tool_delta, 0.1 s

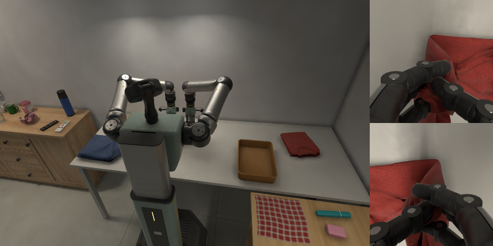R -16 940 1295, -3 99 -15, -8 -15 -99, 0, tips 0 -6 141, 23 -11 141, 0 9 150, -23 -11 141. L -153 935 1311, -2 99 -14, 12 14 98, 0, tips 0 9 141, 23 11 141, 0 -8 149, -23 9 141. Base. Camera 1108, -4 58 81, 100 7 0

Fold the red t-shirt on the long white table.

R500502499501500500500t500511493i500501500m500479490r500500499 L500498499499500500500t500488493i500500499m500520491r500500500 B524502500
